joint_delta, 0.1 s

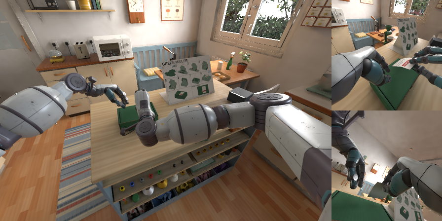R joints 98 40 -97 116 -29 -90 104, 805 -96 172, 87 -11 -48, 46 -13 88, 0, tips 22 46 152, 30 62 154, 6 65 154. L joints 93 31 -64 77 93 -55 17, 860 -1 127, -28 -52 -81, -88 47 0, 10, tips 22 -43 154, 30 -74 155, 6 -74 154. Torso joints 461. Base. Head -19 38. Camera 208 -28 552, 75 -26 -61, -33 -95 0

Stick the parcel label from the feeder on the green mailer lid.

R493502505494495515523500t500505498i500496499m500498499 L500500500500500500500501t500501500i500500500m500500500 B500500500 E500500
